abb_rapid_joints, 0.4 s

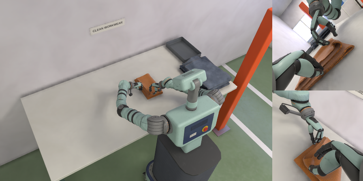R joints 46 27 -37 113 57 -101 86, 503 -27 53, -1 26 -97, 99 16 3, 27, tips 13 21 104, 18 59 105, 3 61 105. L joints 69 32 -55 56 143 -66 -60, 595 27 26, 2 -41 -91, -3 91 -41, 0, tips 12 -36 105, 18 -43 106, 4 -42 105. Torso joints 212. Base. Camera -558 770 1554, 57 -34 -75, -49 -87 3
T_ROB_R: MoveAbsJ [46.4,26.9,-36.7,113.1,57.2,-100.6,86.4], vmax, fine, tool0;
T_ROB_R: g_MoveTo 26.7;
T_ROB_R: Set_thumb [12.9,20.5,104.0];
T_ROB_R: Set_index [17.5,59.0,104.8];
T_ROB_R: Set_middle [3.5,60.6,104.9];
T_ROB_L: MoveAbsJ [68.5,32.4,-55.2,55.9,143.3,-65.8,-60.4], vmax, fine, tool0;
T_ROB_L: g_MoveTo 0.0;
T_ROB_L: Set_thumb [12.1,-35.8,104.9];
T_ROB_L: Set_index [17.8,-43.2,105.7];
T_ROB_L: Set_middle [3.6,-41.7,105.1];
Set_torso [212.3];
Set_base [0.0,0.0,0.0];

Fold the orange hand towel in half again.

T_ROB_R: MoveAbsJ [44.6,26.5,-39.3,115.1,49.7,-100.3,87.4], vmax, fine, tool0;
T_ROB_R: g_MoveTo 24.5;
T_ROB_R: Set_thumb [12.9,22.0,104.3];
T_ROB_R: Set_index [17.5,57.7,105.3];
T_ROB_R: Set_middle [3.5,60.4,105.8];
T_ROB_L: MoveAbsJ [68.5,32.0,-55.1,55.2,143.3,-65.9,-60.7], vmax, fine, tool0;
T_ROB_L: Set_thumb [13.0,-38.8,103.7];
T_ROB_L: Set_index [17.4,-40.7,104.7];
T_ROB_L: Set_middle [3.7,-40.5,105.2];
Set_base [0.1,0.1,0.0];
